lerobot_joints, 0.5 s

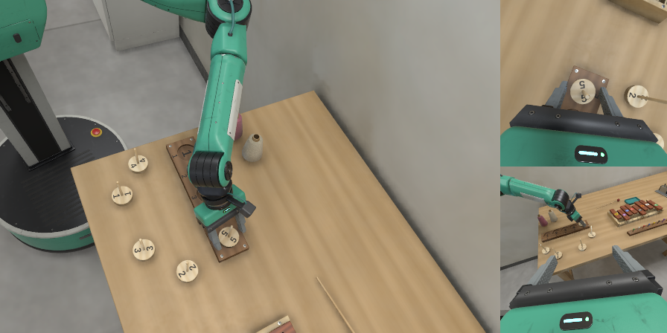R joints 45 34 -17 112 -97 81 -19, 606 -153 286, 35 79 -51, 92 -39 3, 110. L joints 84 37 -100 81 -115 58 53, 767 240 35, 45 0 -89, 0 -100 0, 63. Torso joints 615. Camera 959 -1 892, -31 40 -86, 61 78 14
{"right_j1.pos": 44.7, "right_j2.pos": 34.4, "right_j3.pos": -17.5, "right_j4.pos": 112.0, "right_j5.pos": -97.4, "right_j6.pos": 80.6, "right_j7.pos": -19.5, "right_grip.pos": 100, "left_j1.pos": 83.7, "left_j2.pos": 37.1, "left_j3.pos": -99.7, "left_j4.pos": 80.6, "left_j5.pos": -115.0, "left_j6.pos": 58.1, "left_j7.pos": 53.2, "left_grip.pos": 57, "t1.pos": 614.5}

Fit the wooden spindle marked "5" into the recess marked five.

{"right_j1.pos": 44.7, "right_j2.pos": 34.4, "right_j3.pos": -17.5, "right_j4.pos": 112.0, "right_j5.pos": -97.3, "right_j6.pos": 80.6, "right_j7.pos": -19.4, "right_grip.pos": 100, "left_j1.pos": 85.0, "left_j2.pos": 37.7, "left_j3.pos": -98.9, "left_j4.pos": 81.5, "left_j5.pos": -113.8, "left_j6.pos": 59.6, "left_j7.pos": 52.7, "left_grip.pos": 71, "t1.pos": 614.6}
